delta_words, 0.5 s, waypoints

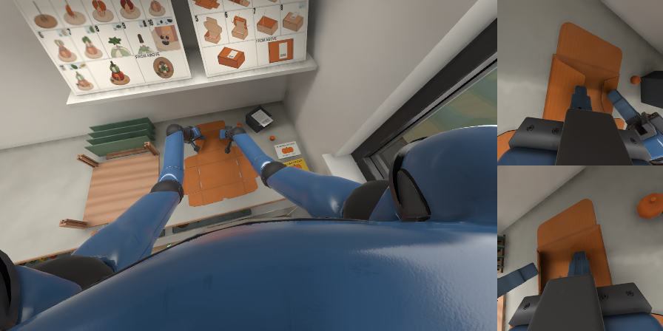R -158 803 607, -48 71 52, 87 42 24, 0. L -270 781 574, 26 83 49, 88 -42 24, 0. Base. Camera 830, 0 89 45, 100 0 0

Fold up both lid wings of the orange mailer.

R right 6 up 43 near 13 tipnear 1 open 5 L left 19 up 45 near 54 tipnear 7 cw 1 tipleft 4 B500500501
